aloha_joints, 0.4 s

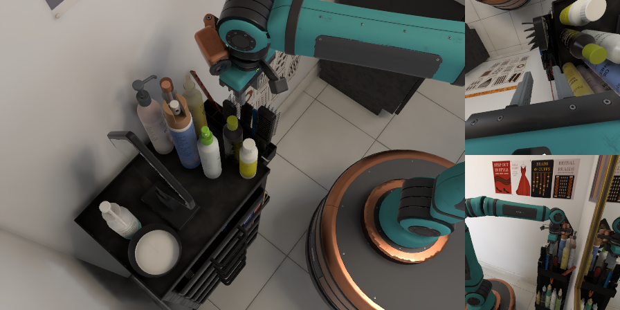R joints -23 -8 103 0 86 23, 531 198 1011, 0 -1 -100, 0 100 -1, 35. Camera 264 546 1765, 25 -27 -93, -77 -64 -2
[-0.401, -0.145, 1.795, -0.006, 1.493, 0.401, 0.32]

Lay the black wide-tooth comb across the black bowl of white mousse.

[-0.401, -0.147, 1.803, -0.003, 1.483, 0.401, 0.32]
